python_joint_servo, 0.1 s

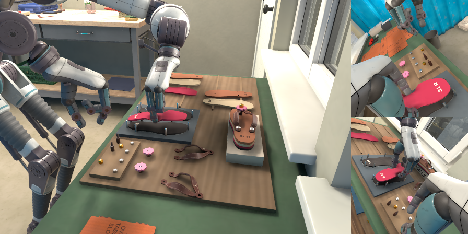R joints 80 93 -66 131 -105 41 -170, 533 -368 136, -1 0 -100, 85 53 0, 12, tips 22 35 153, 23 81 155, 8 55 93. L joints 98 20 -82 96 80 -56 -17, 651 -187 77, 0 -1 -100, -4 100 -1, 16, tips 21 -32 153, 23 -84 155, 9 -54 91. Torso joints 413. Base. Camera 880 -910 464, -21 86 -47, 97 23 0
right.servo_j([1.396, 1.625, -1.152, 2.282, -1.826, 0.712, -2.960])
right.gripper.move(0.012)
right.move_thumb(0.022, 0.035, 0.153)
right.move_index(0.023, 0.081, 0.155)
right.move_middle(0.008, 0.055, 0.093)
left.servo_j([1.709, 0.356, -1.427, 1.671, 1.404, -0.980, -0.296])
left.gripper.move(0.016)
left.move_thumb(0.021, -0.032, 0.153)
left.move_index(0.023, -0.084, 0.155)
left.move_middle(0.009, -0.054, 0.091)
torso.move(0.413)
base.move(0.000, 0.000, 0.000)

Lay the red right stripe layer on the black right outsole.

right.move_thumb(0.022, 0.035, 0.154)
left.servo_j([1.694, 0.355, -1.432, 1.662, 1.393, -0.969, -0.305])
left.gripper.move(0.014)
left.move_thumb(0.022, -0.034, 0.153)
left.move_index(0.023, -0.082, 0.155)
left.move_middle(0.009, -0.054, 0.092)
